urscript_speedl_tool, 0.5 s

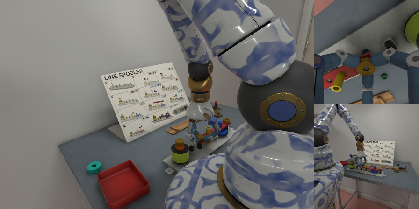R 124 338 532, 0 100 1, -94 0 34, 21, tips 0 -19 132, 17 5 131, -14 11 131. Base. Camera 1185, -3 35 94, 100 8 0

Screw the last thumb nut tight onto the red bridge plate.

speedl(in_tool([0.000, 0.000, -0.008, 0.00, 0.00, 0.00]), a=5)
rq_move(211)
set_thumb([0.000, -0.035, 0.017])
set_index([0.046, 0.006, 0.024])
set_middle([-0.025, 0.036, 0.024])
set_base([0.000, 0.000, 0.000])
